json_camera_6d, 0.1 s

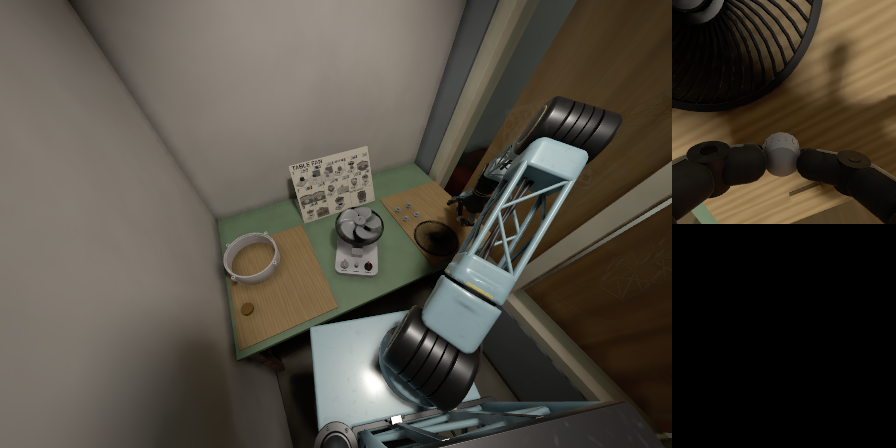R 611 -29 1098, 1 57 82, 5 -82 57, 20, tips 0 -24 158, 30 98 175, 0 19 160, -30 102 173. Base. Camera 1700, 0 -62 -78
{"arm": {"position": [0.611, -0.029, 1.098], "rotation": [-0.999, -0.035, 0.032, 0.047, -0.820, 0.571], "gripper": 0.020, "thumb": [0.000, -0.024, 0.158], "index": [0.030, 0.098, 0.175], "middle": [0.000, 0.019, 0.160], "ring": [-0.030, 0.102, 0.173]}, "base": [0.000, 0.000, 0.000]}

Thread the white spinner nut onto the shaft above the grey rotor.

{"arm": {"position": [0.556, -0.041, 1.065], "rotation": [-0.968, 0.199, -0.154, -0.251, -0.790, 0.559], "gripper": 0.005, "thumb": [0.000, -0.015, 0.153], "index": [0.030, 0.096, 0.176], "middle": [0.000, 0.006, 0.153], "ring": [-0.030, 0.099, 0.175]}, "base": [0.000, 0.000, 0.000]}
